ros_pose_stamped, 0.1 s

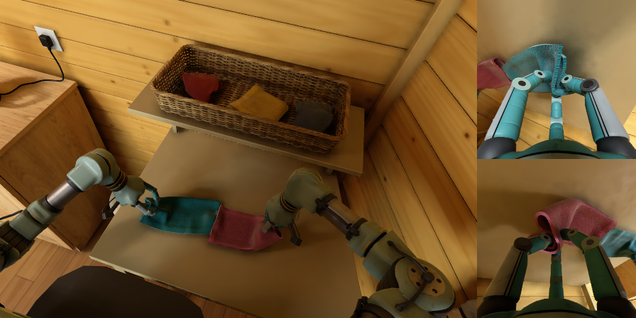R 508 -213 100, 0 19 -98, -3 98 19, 11, tips 0 -10 147, 14 6 149, -14 7 149. L 468 161 48, 12 -46 -88, -21 86 -47, 10, tips 0 9 147, 13 -7 148, -14 -8 149. Base. Camera 118 -174 874, 60 13 -79, 29 -95 7
right_pose: {position: {x: 0.5083, y: -0.2127, z: 0.1004}, orientation: {x: 0.016, y: -0.995, z: -0.095, w: 0.000}}
right_gripper: {position: 0.0110}
right_thumb: {thumb_x: 0.0000, thumb_y: -0.0098, thumb_z: 0.1475}
right_index: {index_x: 0.0139, index_y: 0.0058, index_z: 0.1489}
right_middle: {middle_x: -0.0139, middle_y: 0.0073, middle_z: 0.1489}
left_pose: {position: {x: 0.4679, y: 0.1608, z: 0.0476}, orientation: {x: -0.117, y: 0.963, z: -0.241, w: 0.031}}
left_gripper: {position: 0.0104}
left_thumb: {thumb_x: 0.0000, thumb_y: 0.0090, thumb_z: 0.1474}
left_index: {index_x: 0.0129, index_y: -0.0071, index_z: 0.1482}
left_middle: {middle_x: -0.0138, middle_y: -0.0079, middle_z: 0.1488}
base: {forward: 0.0000, left: 0.0000, turn_left: 0.000}

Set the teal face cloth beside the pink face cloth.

right_pose: {position: {x: 0.5077, y: -0.1914, z: 0.1102}, orientation: {x: 0.016, y: -0.999, z: -0.039, w: -0.002}}
right_gripper: {position: 0.0000}
right_thumb: {thumb_x: 0.0000, thumb_y: -0.0082, thumb_z: 0.1468}
right_index: {index_x: 0.0089, index_y: 0.0045, index_z: 0.1471}
right_middle: {middle_x: -0.0087, middle_y: 0.0045, middle_z: 0.1472}
left_pose: {position: {x: 0.4679, y: 0.1606, z: 0.0477}, orientation: {x: -0.117, y: 0.963, z: -0.241, w: 0.031}}
left_gripper: {position: 0.0000}
left_thumb: {thumb_x: 0.0000, thumb_y: 0.0077, thumb_z: 0.1469}
left_index: {index_x: 0.0082, index_y: -0.0050, index_z: 0.1463}
left_middle: {middle_x: -0.0088, middle_y: -0.0053, middle_z: 0.1468}
base: {forward: 0.0002, left: 0.0000, turn_left: 0.000}
